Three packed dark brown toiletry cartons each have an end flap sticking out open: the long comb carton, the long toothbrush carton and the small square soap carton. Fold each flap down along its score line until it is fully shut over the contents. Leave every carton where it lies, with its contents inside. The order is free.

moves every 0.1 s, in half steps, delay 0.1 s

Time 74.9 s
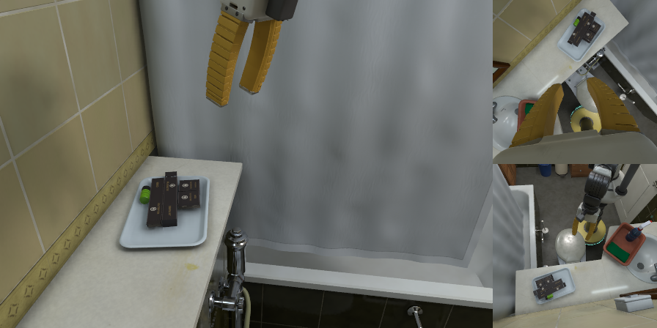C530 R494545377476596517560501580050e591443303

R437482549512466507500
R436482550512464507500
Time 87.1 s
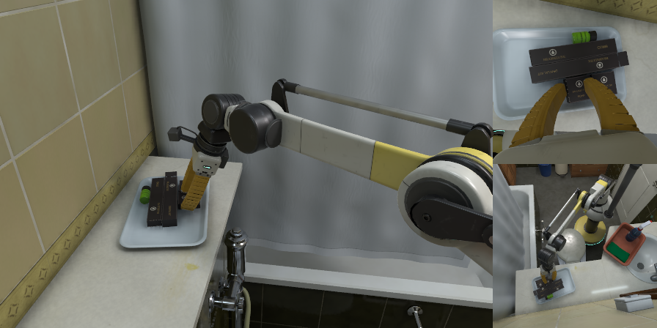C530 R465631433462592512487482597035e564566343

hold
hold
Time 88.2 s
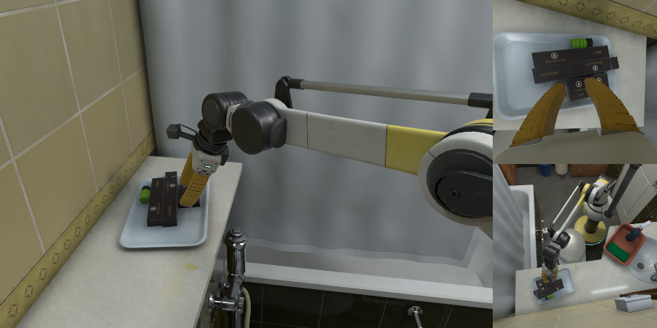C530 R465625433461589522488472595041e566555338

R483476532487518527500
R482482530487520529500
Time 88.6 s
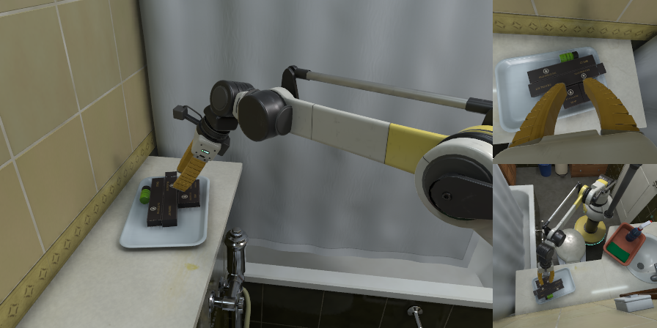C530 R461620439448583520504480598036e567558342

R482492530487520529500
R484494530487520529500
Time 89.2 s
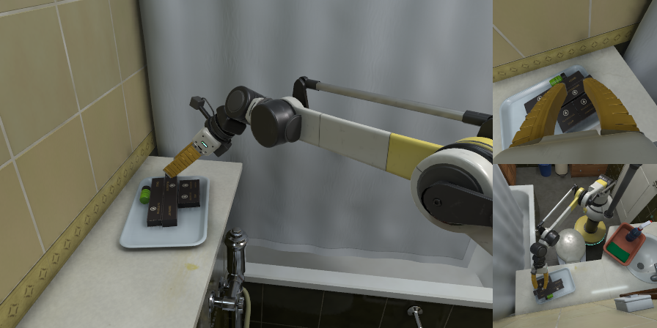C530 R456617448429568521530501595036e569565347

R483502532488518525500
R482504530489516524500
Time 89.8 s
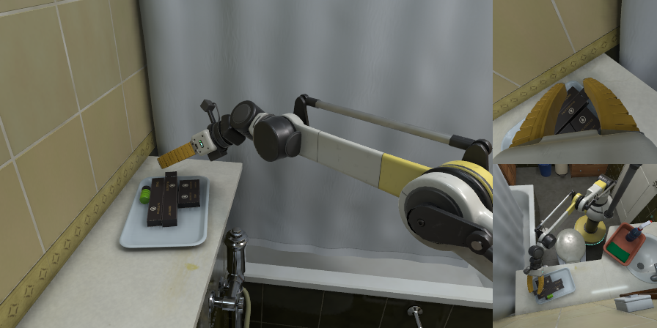C530 R451618457420553527543520588036e569575350

R500500500500500500500
hold
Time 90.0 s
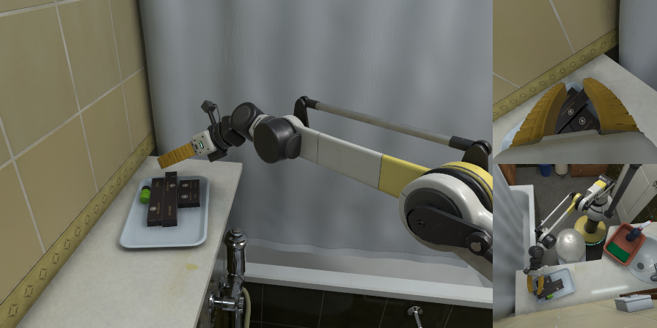C530 R451618458419552527543521588036e569575350

hold
hold
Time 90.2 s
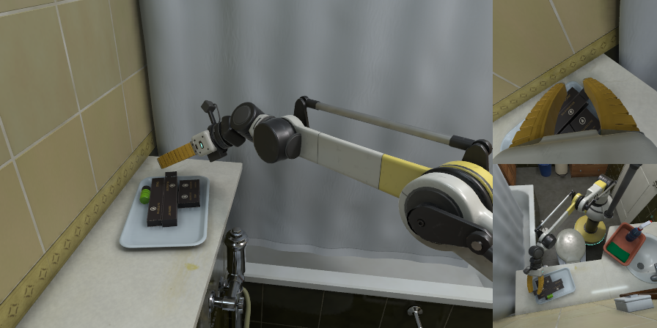C530 R451618457419552527543521588036e569575350

R499510502
R499522502
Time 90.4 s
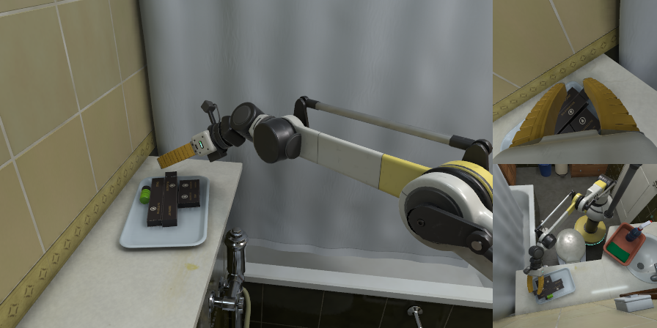C530 R451618457419552527543521588036e569575350

R499534502
R500536500499502502500
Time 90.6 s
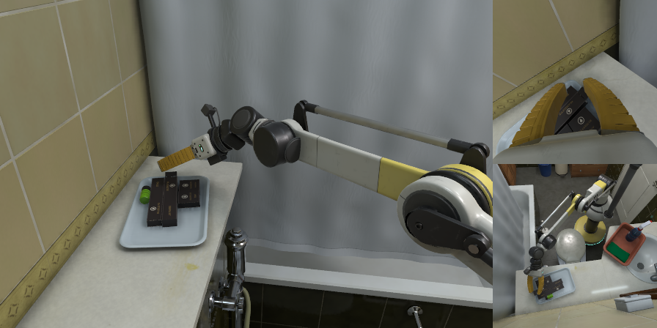C530 R451621458419552527543521588036e569576351

R500532500
R499522497500500500500
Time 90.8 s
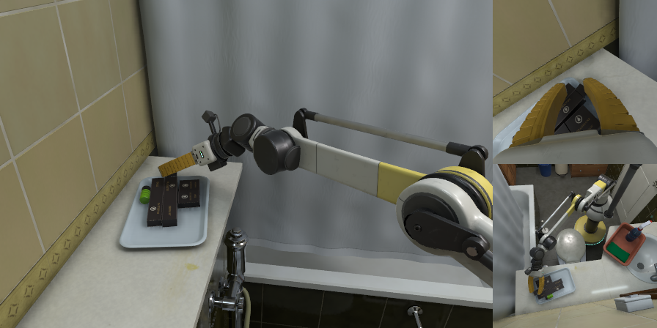C530 R451625458419552528544521587036e569577351

R500514496
R501508492
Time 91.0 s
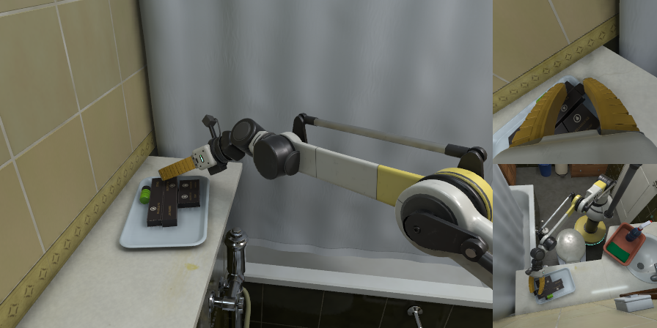C530 R451627457419552528544521588036e569578351

R502504488
R502502484
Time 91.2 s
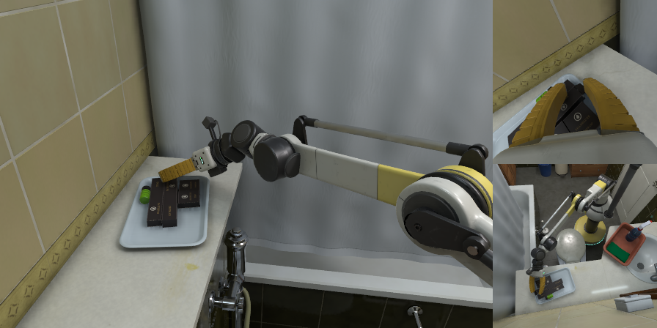C530 R451628457419552528544521588036e569577351

R503502482
R502502484
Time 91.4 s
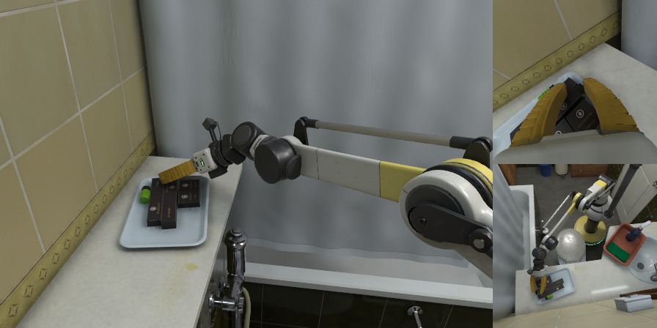C530 R451628455419552528544521588036e569574350

R502504490
R499506497
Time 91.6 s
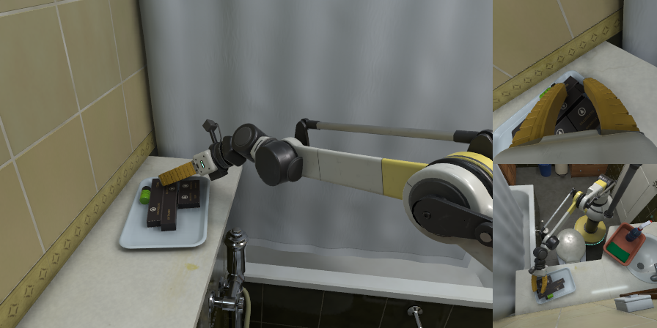C530 R451628453419552528544521588036e569571349

R500508500
R500506500
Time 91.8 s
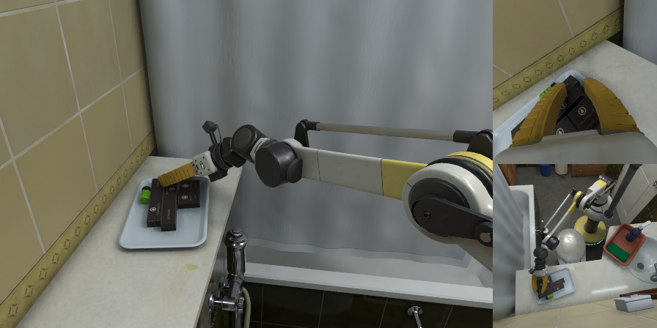C530 R451629453419552528544521588036e569571349

R500506500500500500497
hold
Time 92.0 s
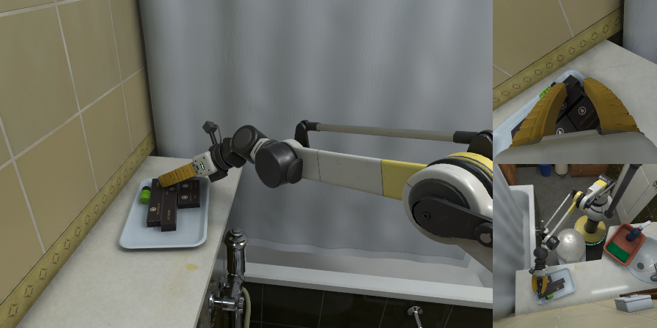C530 R451629453419552528544521587036e569571349

R500506500501500498508
R500506500501500498490
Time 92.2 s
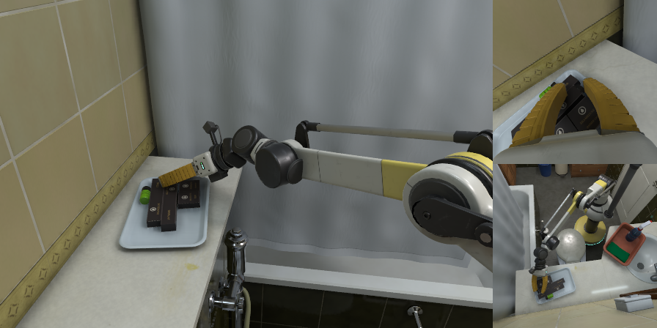C530 R451629453419551528544522587036e569571349

hold
hold
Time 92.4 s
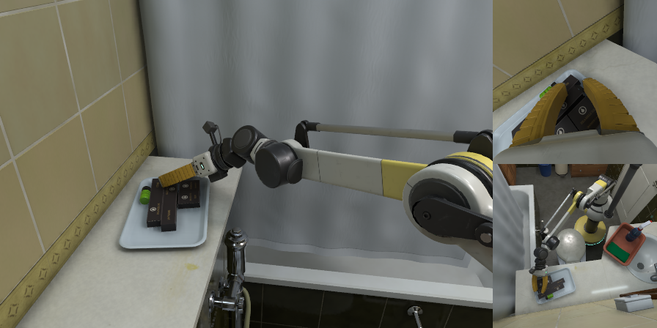C530 R451629453419552528544522587034e569571349

hold
hold
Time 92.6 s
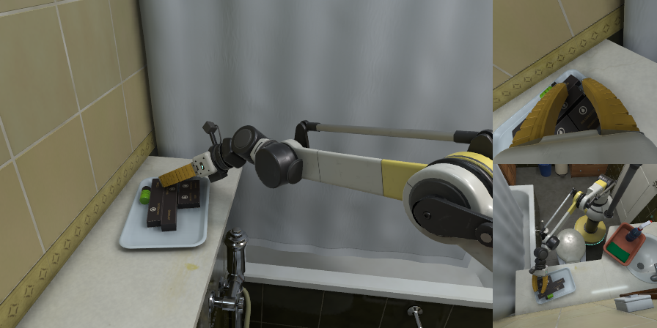C530 R451629453419552528544522587030e569571349

hold
hold
R500506504503498499495
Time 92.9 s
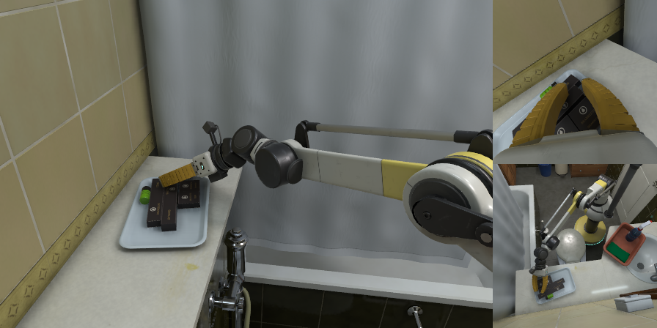C530 R451629453419552528544522587029e569571349

hold
hold
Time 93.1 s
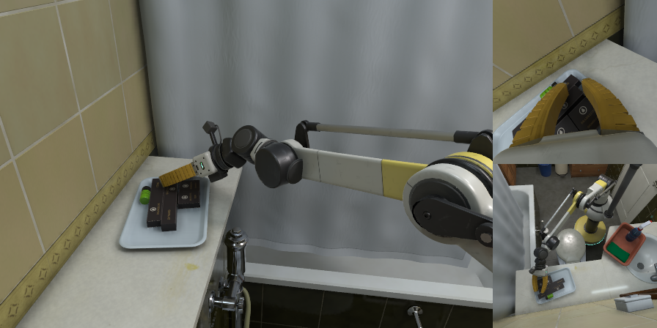C530 R451629453419551527543522588028e569571349

hold
R502502505488502504507
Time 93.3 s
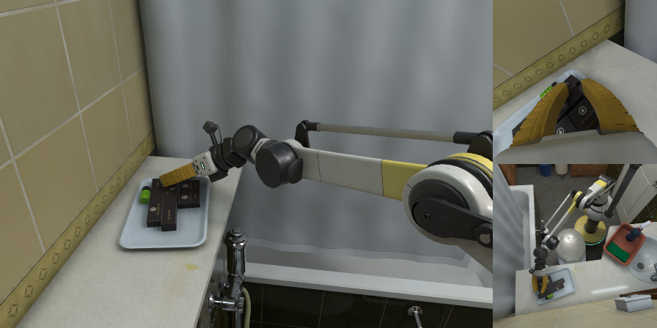C530 R451629453419551527543522588028e569571349

R502498507477502510500
R502494507481500510500
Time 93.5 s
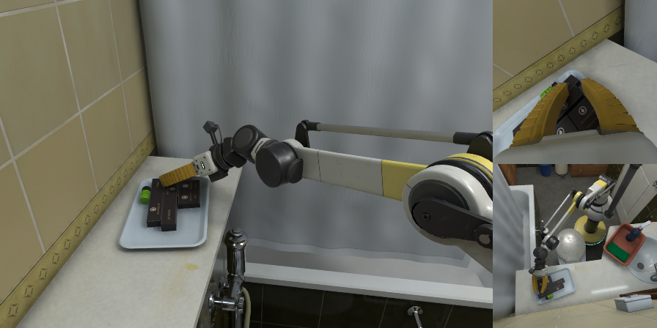C530 R451629453418551526543525587026e569572350

R501486503
R502476501
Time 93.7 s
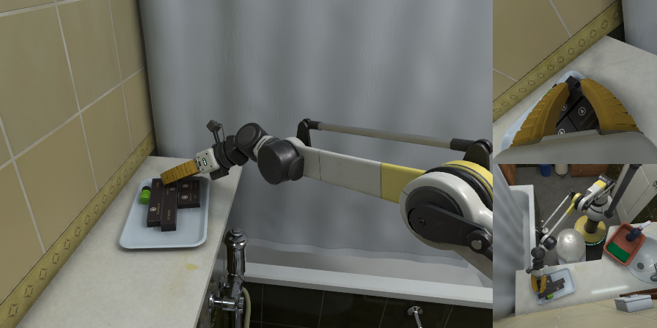C530 R451629454416550522542534584025e570576351

R504464500501500498540
R519448496502498490540
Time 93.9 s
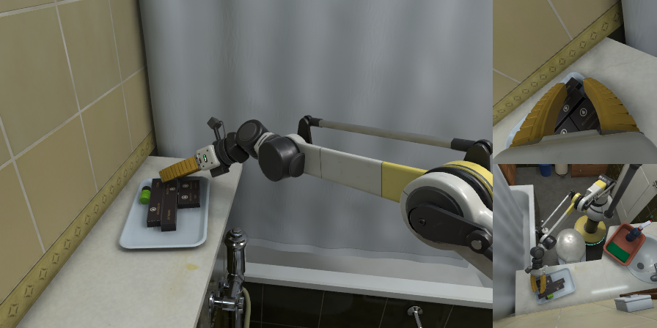C530 R452626454416550521542534584035e570575351

R534438489501496481540
R546438479500494477536
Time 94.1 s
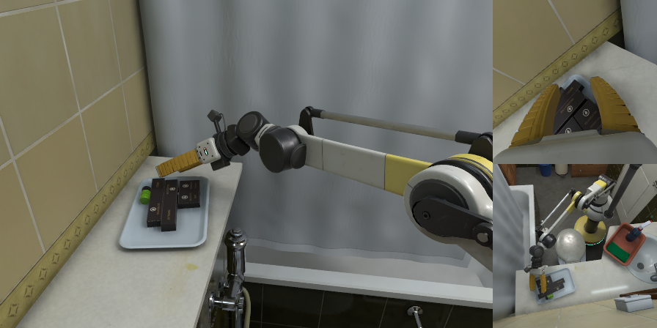C530 R453621453417552521542533585074e571571350

R552446475500492472500
R554456476501494475500
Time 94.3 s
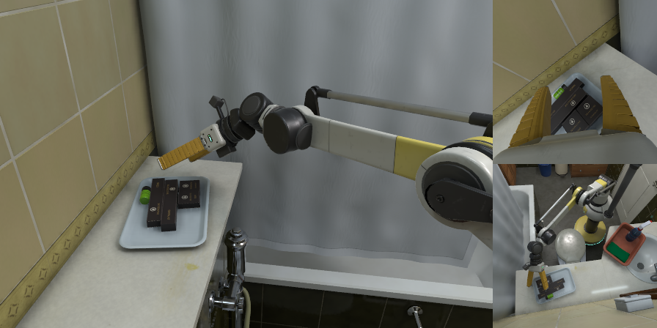C530 R458614451422559519543529585107e573563348

R549466478502494479500
R534476483501496485500
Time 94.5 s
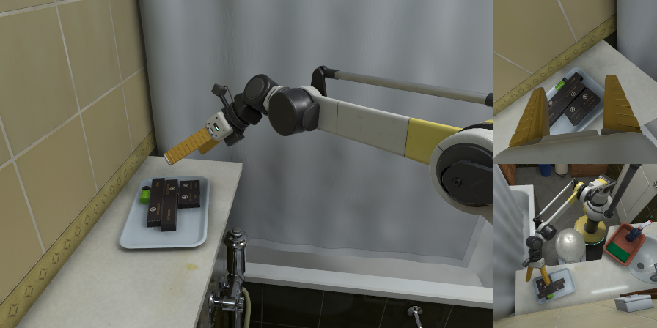C530 R464609449427566518544524587111e575556346

R521486491499498491500
R508496495
